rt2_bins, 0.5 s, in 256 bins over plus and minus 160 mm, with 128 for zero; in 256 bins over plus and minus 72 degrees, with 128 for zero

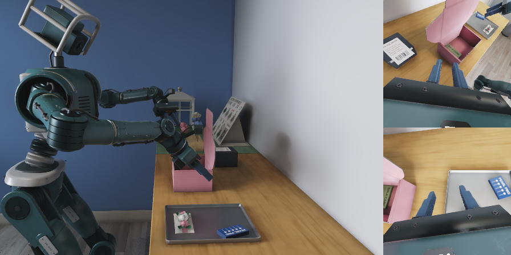R 549 -260 130, 66 20 -73, 28 -96 -1, 57. L 466 243 209, 45 -65 -62, -82 -57 1, 26. Base. Camera 424 -1323 473, 7 98 -18, 100 -7 1

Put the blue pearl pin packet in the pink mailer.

0 151 37 120 128 131 137 123 128 128 128 128 128 128 195 128 128 128
